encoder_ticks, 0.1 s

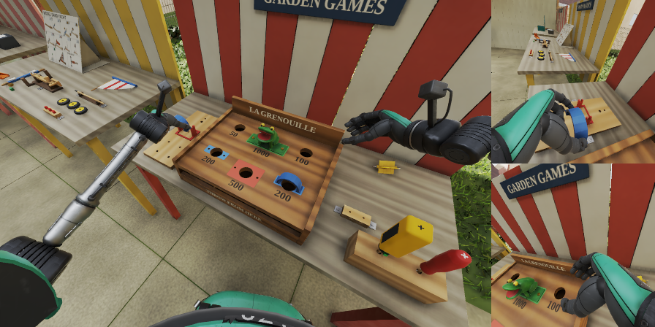R joints 70 77 -77 117 55 -28 91, 539 -204 1002, 24 70 -67, 95 -32 0, 52, tips 15 14 124, 21 81 125, 4 80 125, -12 81 122, -27 83 109. L joints 21 37 -16 104 1 -67 108, 611 322 931, 66 -28 -70, -40 -92 0, 42, tips 15 -8 125, 15 -84 125, 6 -45 63, -10 -43 56, -22 -41 51. Torso joints 282. Base. Head 8 45. Camera 117 12 1333, 64 10 -76, 14 -99 -1
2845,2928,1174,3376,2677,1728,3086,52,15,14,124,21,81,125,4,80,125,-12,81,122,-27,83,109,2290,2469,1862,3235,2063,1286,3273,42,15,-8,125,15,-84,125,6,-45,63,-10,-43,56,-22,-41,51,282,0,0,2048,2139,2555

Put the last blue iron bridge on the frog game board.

2846,2928,1174,3377,2677,1727,3087,52,15,13,124,21,81,125,4,80,125,-13,81,122,-27,83,110,2272,2435,1823,3303,2003,1222,3309,26,16,-22,124,16,-71,124,6,-45,63,-10,-43,56,-21,-42,52,282,0,0,2048,2139,2554
